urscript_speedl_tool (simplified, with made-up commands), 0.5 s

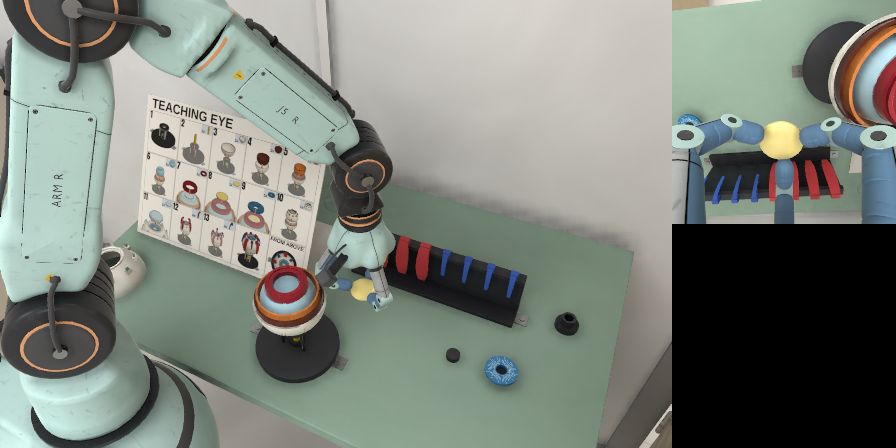R 4 673 547, 1 100 0, -46 1 89, 35, tips 0 -29 133, 21 12 132, -20 12 132. Base. Camera 1646, -4 70 72, 100 6 0

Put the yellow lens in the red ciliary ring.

speedl(in_tool([0.157, 0.117, -0.065, 0.00, -0.01, -0.17]), a=5)
rq_move(219)
set_thumb([0.000, 0.000, 0.000])
set_index([0.000, 0.000, 0.000])
set_middle([0.000, 0.000, 0.000])
set_base([0.000, 0.000, 0.000])
